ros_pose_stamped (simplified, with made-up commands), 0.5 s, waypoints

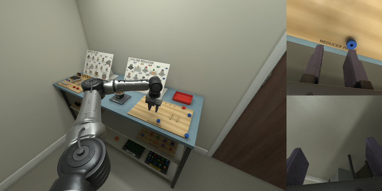R 377 -427 292, 0 0 -100, 0 -100 0, 94. L 290 612 106, 0 0 -100, 89 -46 -1, 35. Base. Head 84 35. Camera 169 88 579, 9 82 -57, 99 -10 0
right_pose: {position: {x: 0.3774, y: -0.4268, z: 0.2916}, orientation: {x: 1.000, y: 0.000, z: 0.000, w: 0.000}}
right_gripper: {position: 0.0940}
left_pose: {position: {x: 0.2904, y: 0.6123, z: 0.1060}, orientation: {x: -0.855, y: -0.519, z: 0.001, w: 0.003}}
left_gripper: {position: 0.0349}
base: {forward: 0.0000, left: 0.0000, turn_left: 0.000}
head: {pan: 1.466, tilt: 0.610}

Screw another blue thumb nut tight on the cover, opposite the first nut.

right_pose: {position: {x: 0.3773, y: -0.4268, z: 0.2919}, orientation: {x: 1.000, y: 0.000, z: 0.000, w: 0.000}}
left_pose: {position: {x: 0.3244, y: 0.5774, z: 0.0668}, orientation: {x: -0.738, y: -0.674, z: 0.002, w: 0.000}}
base: {forward: -0.0001, left: 0.0000, turn_left: 0.000}
